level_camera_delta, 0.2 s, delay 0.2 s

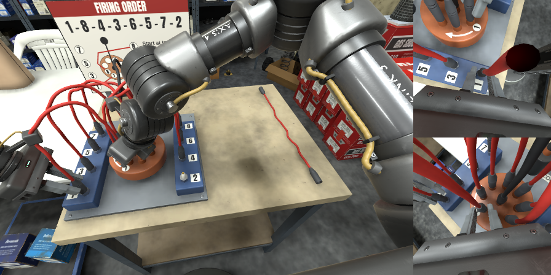R -210 395 300, -50 83 23, 44 2 90, 25. L -325 417 224, 53 84 14, 24 1 -97, 25. Base. Head -10 48. Camera 512, 0 74 67, 100 0 0

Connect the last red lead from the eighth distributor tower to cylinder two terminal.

R519413460 L466439488500500500500 B500500500
